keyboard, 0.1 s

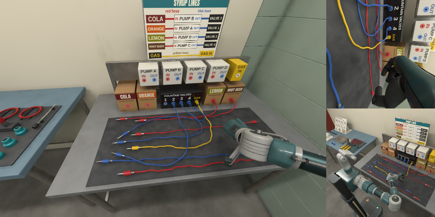R 346 456 342, 67 67 31, -45 4 89, 16, tips 17 25 106, 17 69 108, 6 44 74, -10 40 66, -22 40 59. Base. Head -6 41. Camera 565, 0 66 75, 100 0 0

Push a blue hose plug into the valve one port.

> d15 f2 s10 i1 e4 j1
